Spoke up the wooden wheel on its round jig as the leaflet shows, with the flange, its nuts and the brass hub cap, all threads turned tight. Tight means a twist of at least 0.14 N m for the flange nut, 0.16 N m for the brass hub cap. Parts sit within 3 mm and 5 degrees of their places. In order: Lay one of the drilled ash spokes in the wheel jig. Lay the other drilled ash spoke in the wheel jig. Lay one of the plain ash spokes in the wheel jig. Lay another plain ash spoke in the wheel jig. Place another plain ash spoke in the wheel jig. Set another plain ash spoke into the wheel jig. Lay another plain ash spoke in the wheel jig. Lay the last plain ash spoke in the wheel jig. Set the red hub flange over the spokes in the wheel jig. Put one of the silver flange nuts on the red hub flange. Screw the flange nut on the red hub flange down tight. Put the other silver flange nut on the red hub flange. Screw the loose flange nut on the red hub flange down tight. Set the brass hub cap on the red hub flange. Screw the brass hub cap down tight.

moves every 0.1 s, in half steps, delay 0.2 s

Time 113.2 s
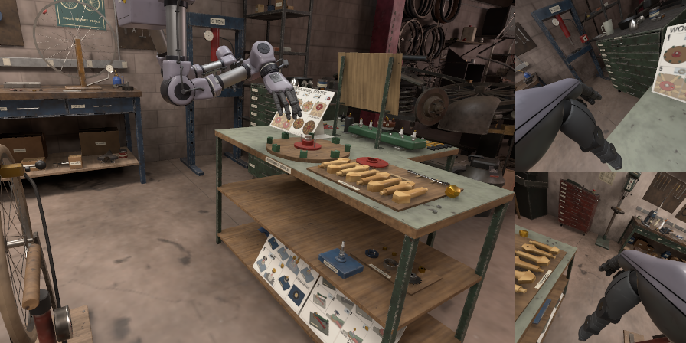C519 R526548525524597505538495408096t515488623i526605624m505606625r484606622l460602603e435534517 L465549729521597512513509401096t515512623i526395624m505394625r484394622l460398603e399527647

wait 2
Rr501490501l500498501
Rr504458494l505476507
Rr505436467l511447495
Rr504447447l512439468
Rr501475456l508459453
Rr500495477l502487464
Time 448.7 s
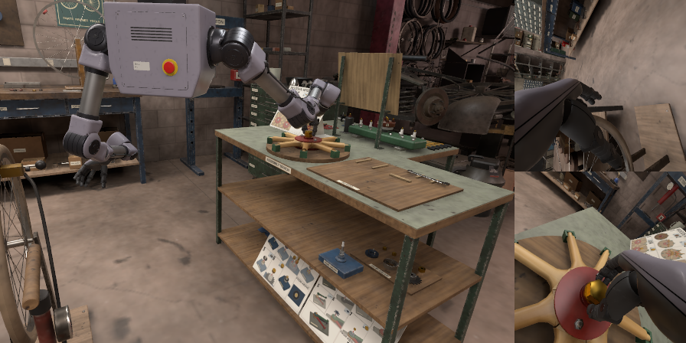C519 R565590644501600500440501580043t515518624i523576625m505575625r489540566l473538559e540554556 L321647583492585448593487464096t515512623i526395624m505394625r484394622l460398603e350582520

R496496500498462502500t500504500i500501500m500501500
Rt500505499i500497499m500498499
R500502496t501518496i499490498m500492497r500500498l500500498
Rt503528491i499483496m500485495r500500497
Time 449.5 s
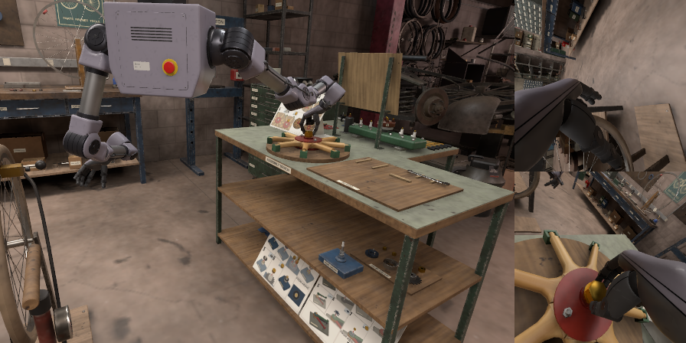C519 R565590644500600500412500548032t514525624i523571625m505571625r489540563l473538557e537541574 L321647583492585448593487464096t515512623i526395624m505394625r484394622l460398603e350582520

Rr500500497l500500498
hold
R500502500500520498500t503522494r500501497l500501498
R502502498500554498500
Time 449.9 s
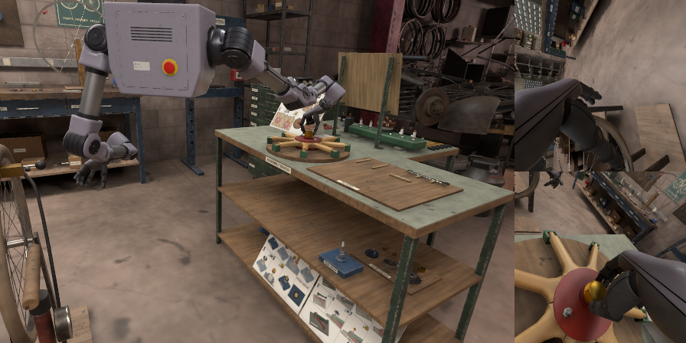C519 R565589644500600500412500548032t514524624i523571625m505571625r489540560l473538554e537541574 L321647583492585448593487464096t515512623i526395624m505394625r484394622l460398603e350582520

R500502496500582500500t503525492i499489497m500486495r500501498l500501498
R500502496500598500500t503528491i499487497m500485495r500501498
R500502498500604500500t504531489i499485496m500483494l500501499
R498502498500606500500r500501499
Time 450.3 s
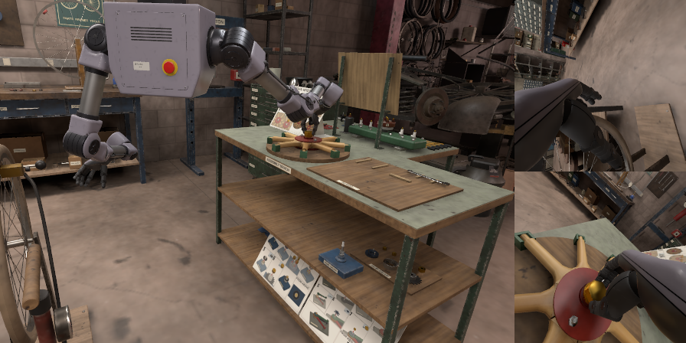C519 R565589644500600500438500579032t515524624i523571625m505571625r488541557l473539552e539550562 L321647583492585448593487464096t515512623i526395624m505394625r484394622l460398603e350582520

R498502498500606500500r500501500l500501499
R498502498502608500500l500501499
R498502500500608500500
R498502500500608500500
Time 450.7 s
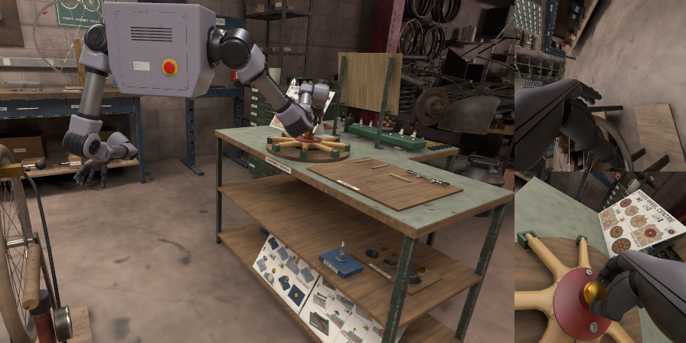C519 R565590644500600500508500600031t515525624i523571625m505571625r488543556l472540551e537561547 L322647583492585448593487464096t515512623i526395624m505394625r484394622l460398603e350582520

R496502502500608500500
R496502502500604498500
R498502502498604500500
R498502502498608500500
